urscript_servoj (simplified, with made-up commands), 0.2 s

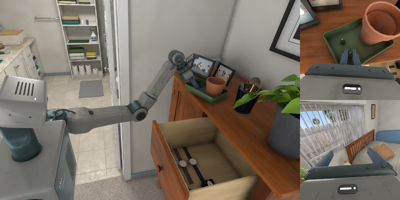R joints 42 116 128 52 -83 -102, 395 -572 1576, 70 -71 -7, -72 -69 -12, 110. L joints 78 14 68 -160 108 -10, 809 346 1381, 63 -15 -77, -20 -98 3, 12. Torso joints 816. Camera 299 -451 1848, 24 80 -54, 96 -26 5
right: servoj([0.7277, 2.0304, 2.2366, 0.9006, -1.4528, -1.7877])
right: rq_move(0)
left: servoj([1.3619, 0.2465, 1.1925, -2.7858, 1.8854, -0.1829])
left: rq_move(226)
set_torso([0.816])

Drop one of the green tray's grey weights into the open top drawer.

right: servoj([0.7311, 2.0264, 2.2370, 0.8997, -1.4559, -1.7913])
left: servoj([1.4269, 0.2385, 1.1427, -2.8016, 1.9014, -0.1896])
left: rq_move(255)
